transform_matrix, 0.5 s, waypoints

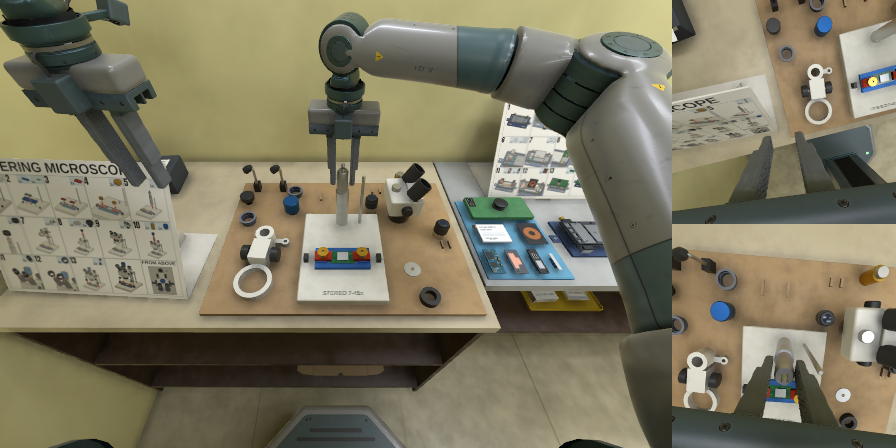R 612 -14 185, 0 0 -100, -7 -100 0, 31. L 467 297 300, 0 0 -100, -11 -99 0, 32. Base. Head 0 48. Camera 135 2 560, 67 0 -74, 0 -100 0
right matrix: 0.998 -0.068 -0.001 0.612 -0.068 -0.998 0.000 -0.014 -0.001 0.000 -1.000 0.185; gripper: 0.031
left matrix: 0.994 -0.108 0.001 0.467 -0.108 -0.994 -0.002 0.297 0.001 0.002 -1.000 0.300; gripper: 0.032
base: 0.000 0.000 0.000
head: 0.001 0.835

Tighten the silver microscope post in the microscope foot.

right matrix: 0.392 0.920 -0.001 0.612 0.920 -0.392 -0.003 -0.014 -0.003 0.000 -1.000 0.185
left matrix: 0.994 -0.108 0.001 0.467 -0.108 -0.994 -0.001 0.297 0.001 0.001 -1.000 0.300
head: -0.002 0.834
